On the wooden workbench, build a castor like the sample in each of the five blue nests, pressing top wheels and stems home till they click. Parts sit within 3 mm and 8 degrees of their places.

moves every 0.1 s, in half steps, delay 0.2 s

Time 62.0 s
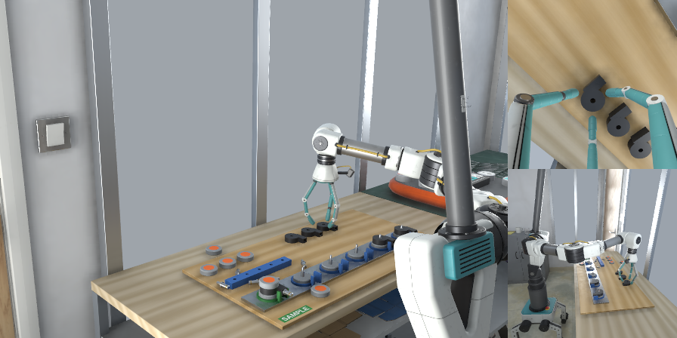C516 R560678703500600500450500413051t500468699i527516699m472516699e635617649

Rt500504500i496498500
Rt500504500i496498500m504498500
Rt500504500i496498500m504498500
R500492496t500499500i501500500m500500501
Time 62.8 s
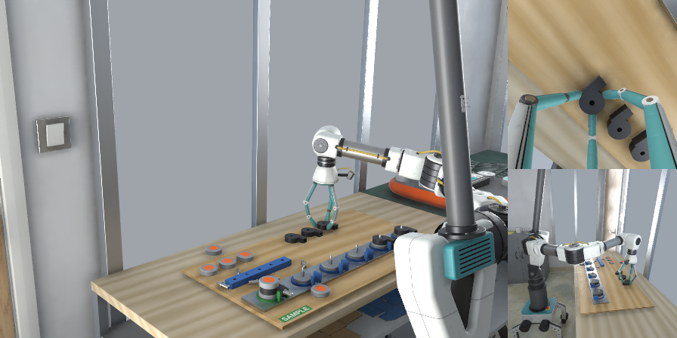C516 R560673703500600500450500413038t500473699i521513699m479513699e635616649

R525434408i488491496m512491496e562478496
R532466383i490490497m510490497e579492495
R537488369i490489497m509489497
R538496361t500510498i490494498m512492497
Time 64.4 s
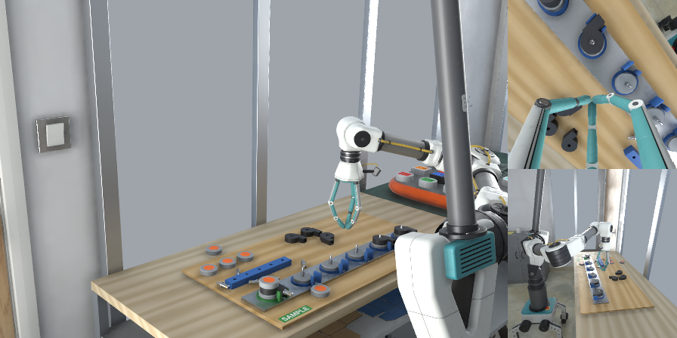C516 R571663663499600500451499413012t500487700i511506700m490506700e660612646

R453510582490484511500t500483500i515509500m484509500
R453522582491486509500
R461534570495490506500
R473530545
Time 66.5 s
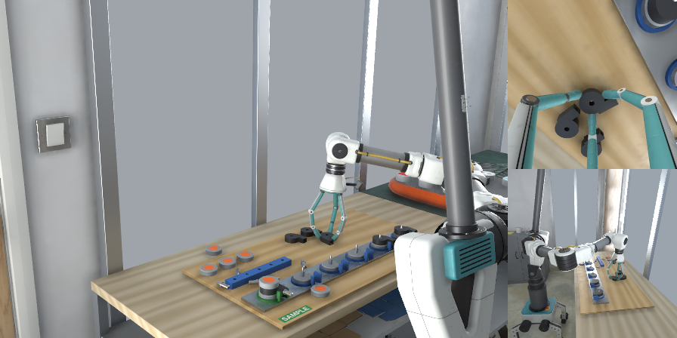C516 R561679680492599493460490409040t500473700i523513700m478513700e651620649

Rt500513496i483490495m518490494
hold
Ri484491495m516490495
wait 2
R502496496
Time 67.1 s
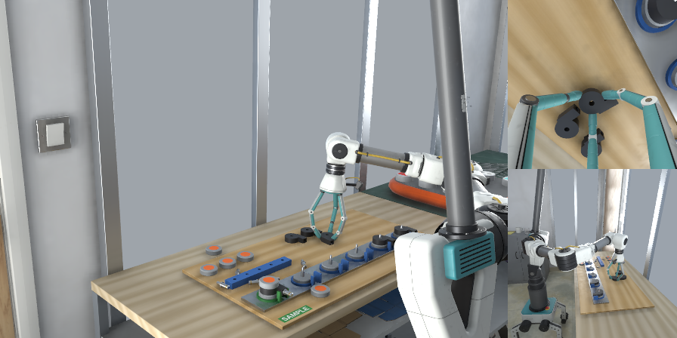C516 R561679680492599493460490409038t500474699i522513699m479513700e651620649

hold
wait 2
R496468494499504497500
R486444487498512495500
R459442465492536488500e444466503
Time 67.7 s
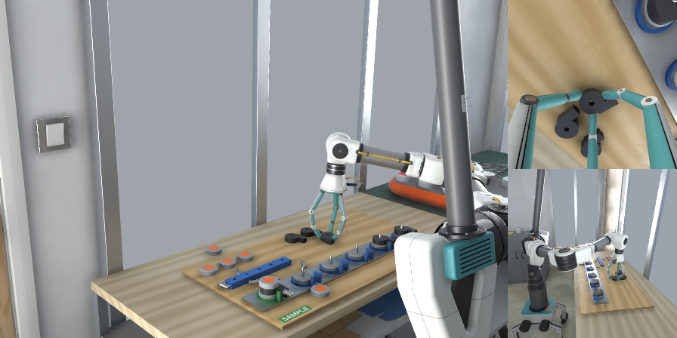C516 R561678680492599493460490409038t500474699i522513699m479513700e651620649

R435466441488558479500
R416488425485576471500
R407496419485582466500
R406498419487584465500i485490495m515489495e367478487
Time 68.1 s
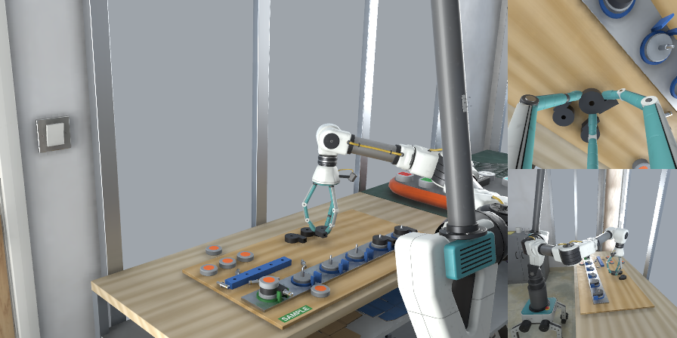C516 R550671671501599487430491429038t500474699i522513699m479513700e638614649

R408498418491584463500e370460475
R407496419494584462500e366458466
R409496420497582459500e364466456
R407500419500582458500e356468444
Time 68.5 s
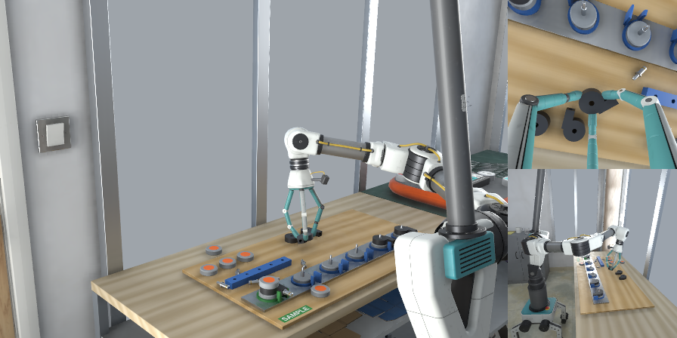C516 R538671658513597479406505465038t500474699i522512699m479512700e616608646

R411502421502578457500e354476434
R417500426505570460500
R430504437504556467500
R455504459503536479500
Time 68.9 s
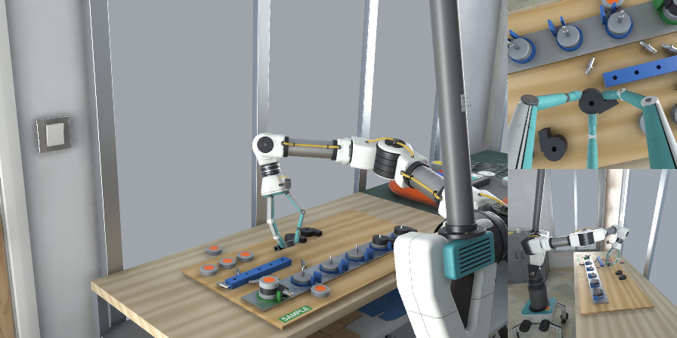C516 R521671643526592469406531514038t500474699i522512699m479512700e592604635

R480502477
hold
hold
hold
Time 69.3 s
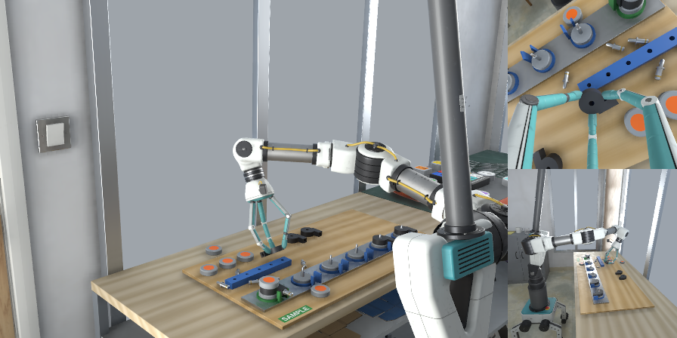C516 R517672639528590467411537525038t500474699i522512699m479512700e584605630

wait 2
R503504495500502500500
R503510493
R504514491501502498500
R504514491501502498500
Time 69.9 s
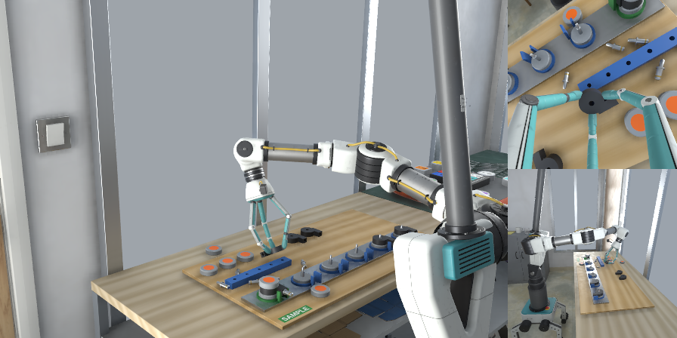C516 R518673639528590467411537525038t500474699i522512699m479512700e584605631

R502512490
R503510493
hold
hold
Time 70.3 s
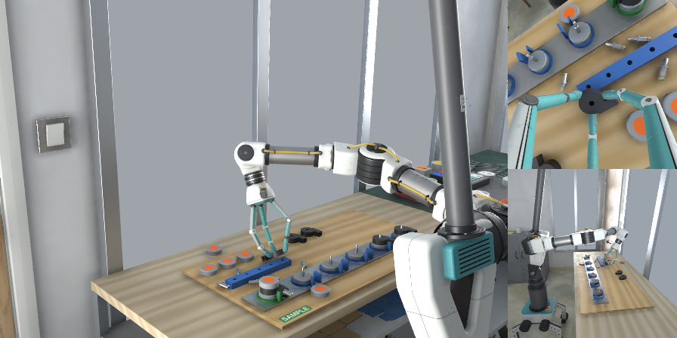C516 R518676638529590467411538526038t500474699i522512699m479512700e585606632

R500498496
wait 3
Rt500509498i489492496m511491496
R502496496t500503499i496497499m504497499
Rt500499500i501500500m499500500
Rt500499500i501501500m499501500
R499494497t500499500i502501500m499501500
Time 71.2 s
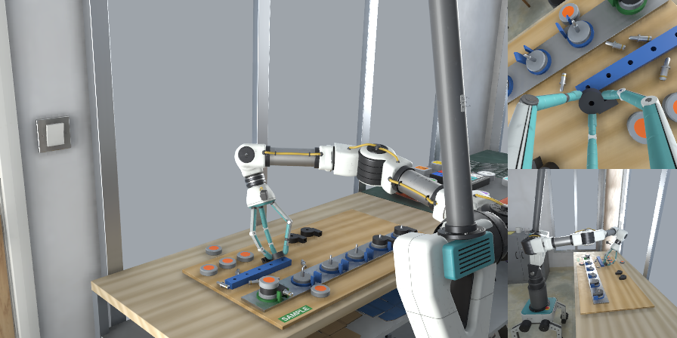C516 R518676638528590467411538526041t500472699i523513699m477513700e585607632

R498490499t500498500i502501500m498501500
R493470506t500495500i505503500m494503500
R489450510501498503500t500497500i503502500m496502500
R494442504503482512500t500492501i506504500m493504500e503468493
R506450487506464525500t500488501i509506500m491506500
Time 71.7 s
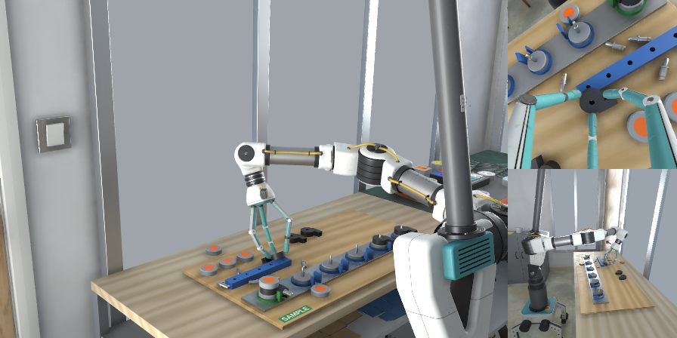C516 R518673639528590467411538526049t500468699i527515700m474515700e584605630

R521466470511444534500t500484500i514508500m487508500
R530482459514436537500t500483500i515509500m485509500
R529492456513438535500t500483500i515509500m485509500
R527496462512446527500t500490500
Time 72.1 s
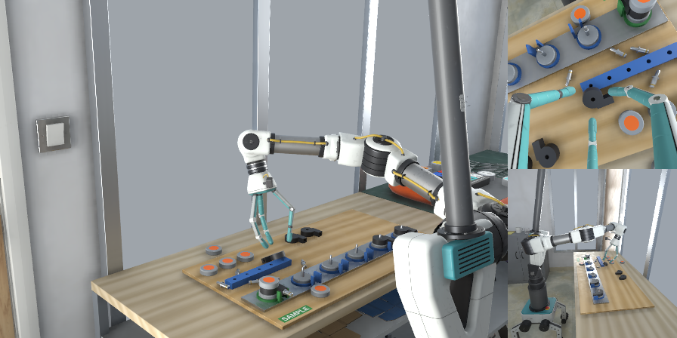C516 R518666638522595476403524507077t500454700i538522700m462522700e595598636

R516496474508464517500i506503500
R507496485503482508500
hold
hold
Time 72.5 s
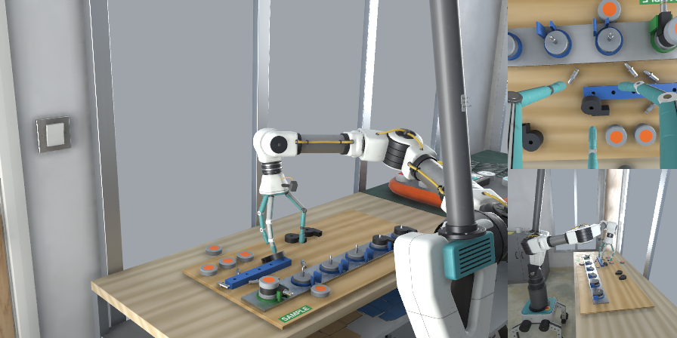C516 R522666633512598488403509479104t500441700i550529700m450530700e605597640

hold
hold
R499518497e497506501
R499536497
R502550496
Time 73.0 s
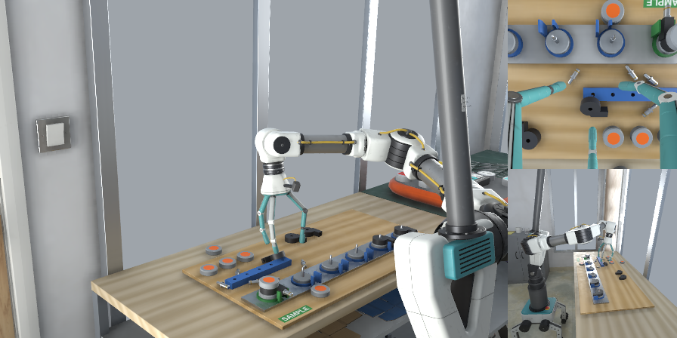C516 R522666633512598487403509478105t500441700i551529700m450530700e605598640

R503548495
R506532492
R510518487
R511508485
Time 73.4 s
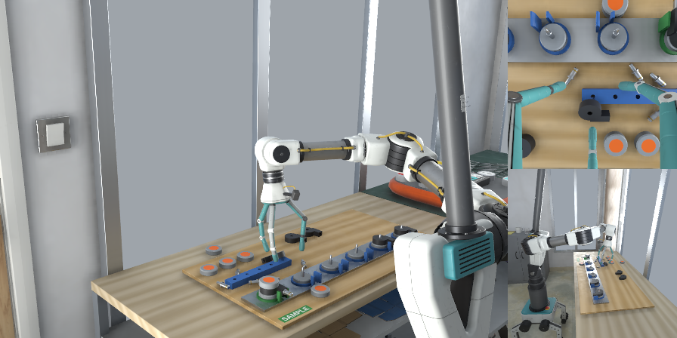C516 R522675633512598487403509478105t500441700i551529700m450530700e606601641

R512506484
R512506484
R512506484
R513504482
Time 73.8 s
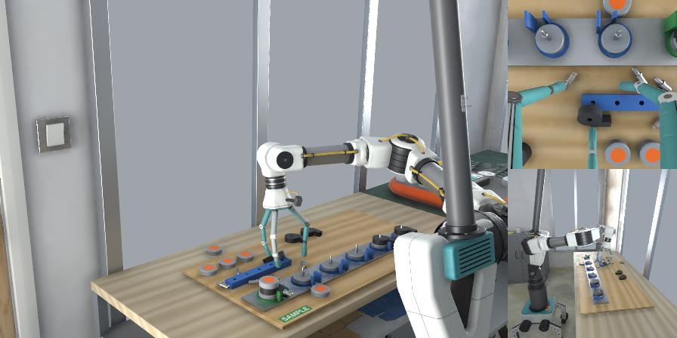C516 R524676631512598487403509478105t500441700i551529700m449530700e608602642

R512498484
R508480488
R502460496e504480495
R498432499e498466490
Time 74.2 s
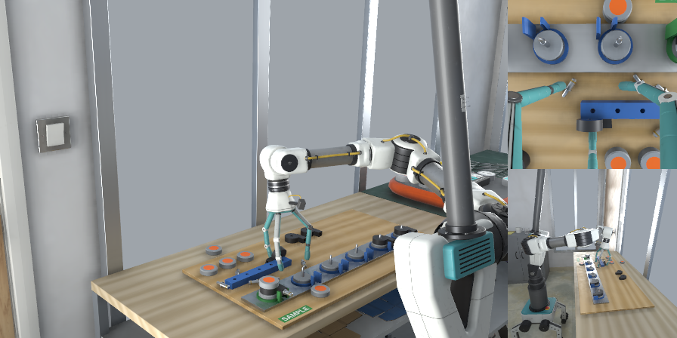C516 R526677628512598487403509478105t500441700i551529700m449530700e609602642

R498416499
R500432496
R499460497
hold
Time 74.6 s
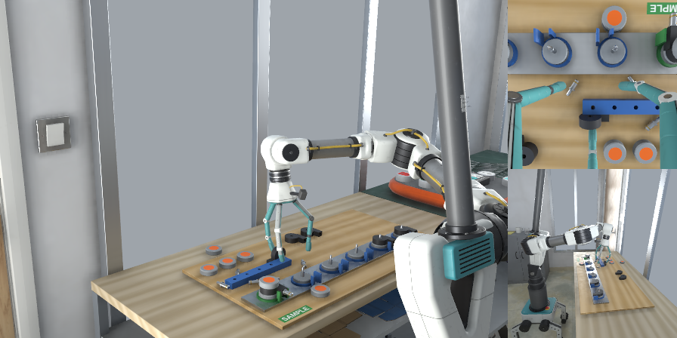C516 R526666629512598487403509478105t500441700i551529700m449530700e610595641

R499496497
hold
hold
hold
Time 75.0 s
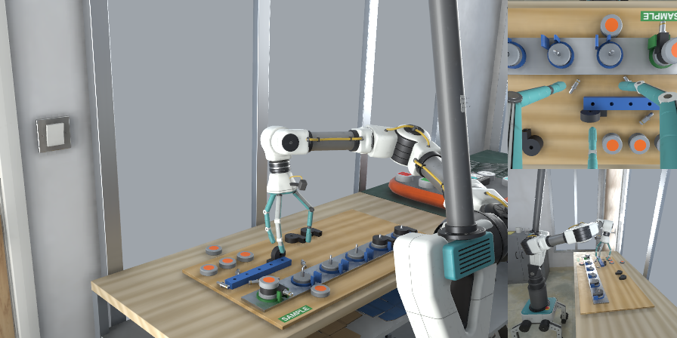C516 R526663628512598487403509478105t500441700i551529700m449530700e609595640

hold
R499500497
hold
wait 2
R501498498
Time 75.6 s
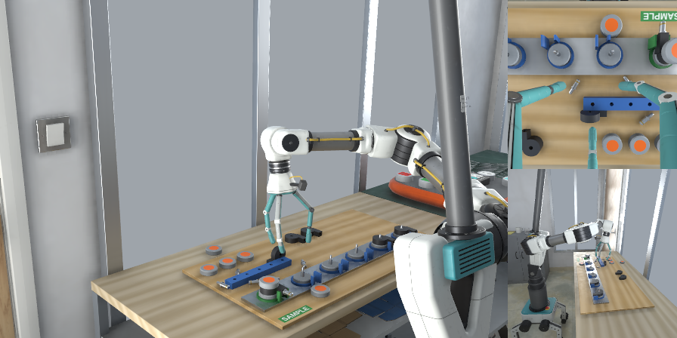C516 R526664628512598487403509478105t500441700i551529700m449530700e609595640

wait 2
R493498506504518500500
R487498514509538500500
R477498525513560500500
R473498529517572501500e493480490
R471496533516578503500
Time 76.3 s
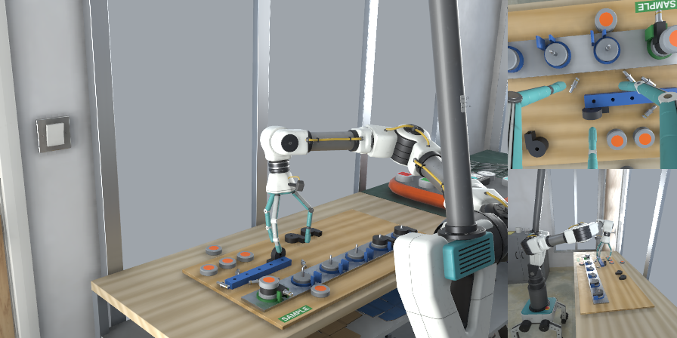C516 R523664632510599490400510502105t500441700i551529700m449530700e609594640

R471496533516580503500
R471496535515582505500
R471500535515580507500
R472500531512572508500e490490493
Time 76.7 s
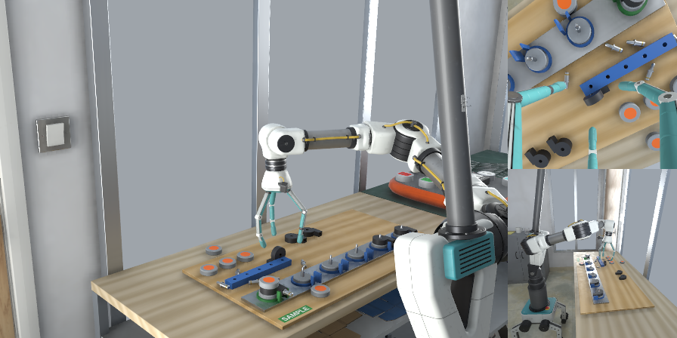C516 R519664638505600495410507542105t500441700i551529700m449530700e607591638

R476502528510558507500e490492493
R483502518505538504500
hold
R497498501502506501500
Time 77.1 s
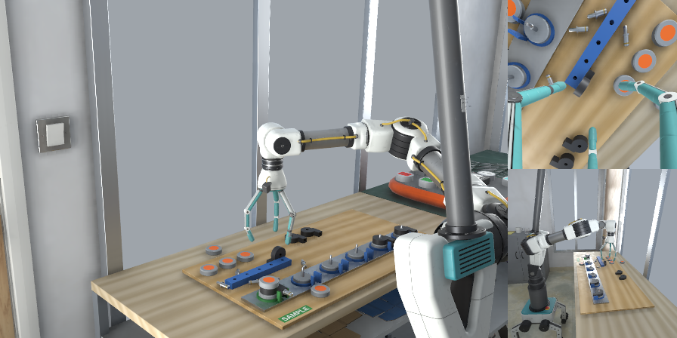C516 R514664643500600500431501572105t500441700i551529700m449530700e606589637

hold
hold
hold
R500516496
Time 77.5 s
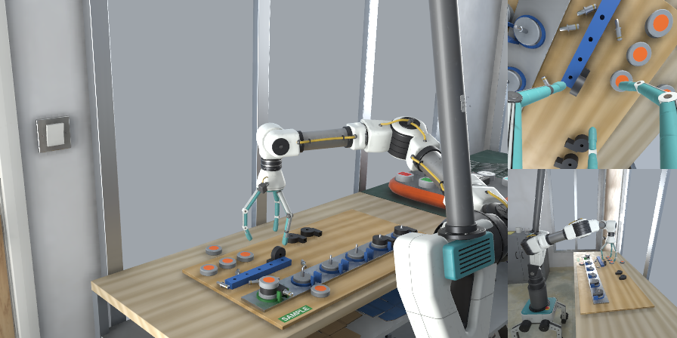C516 R514664644500600500433500574105t500441700i551529700m449530700e606589637

R500532496
R499540497
R495534502
R493518506
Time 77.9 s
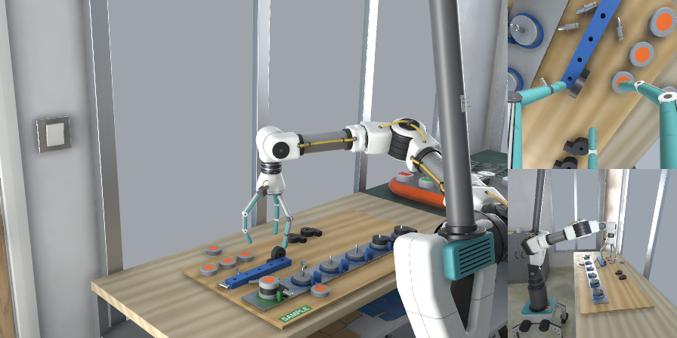C516 R514669644500600500433500574105t500441700i551529700m449530700e606591638

R490506507
R489498510
R487494509
R486492511
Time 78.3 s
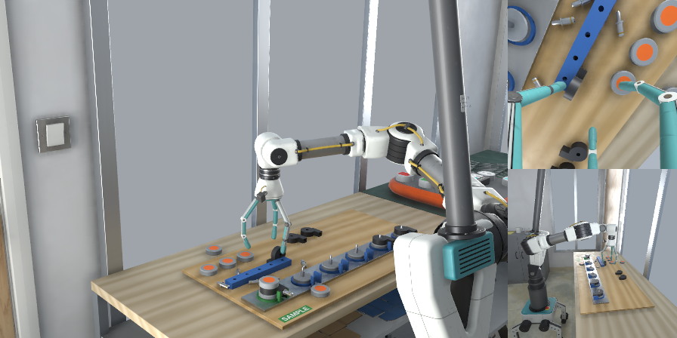C516 R512671646500600500433500574105t500441700i551529700m449530700e604593638

R486492511
R488494512
R489496510
R490496508
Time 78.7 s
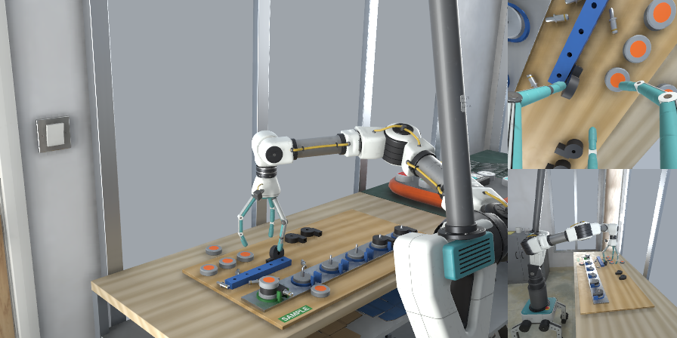C516 R510670648500600500433500574105t500441700i551529700m449530700e602594637

R492492507
R495472502e493490492
R499454497e498480490
R501456494
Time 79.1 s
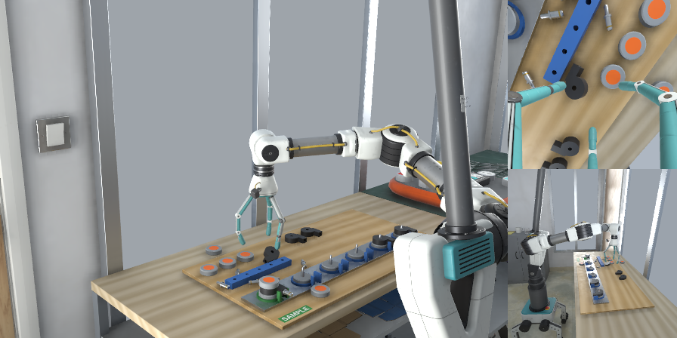C516 R509669649500600500433500574105t500441700i551529700m449530700e600594636

hold
hold
hold
hold
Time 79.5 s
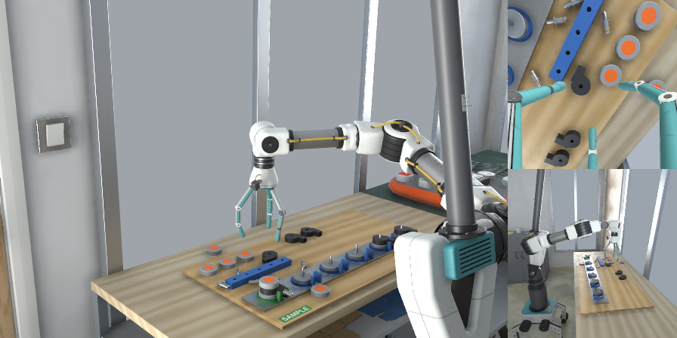C516 R509664649500600500433500574105t500441700i551529700m449530700e600591635

hold
hold
R505498494498490499500t500503500i498499500m502499500
R510498489496478498500t500508500i493496500m506496500
R515502483495466497500t500512500i490494500m509494500
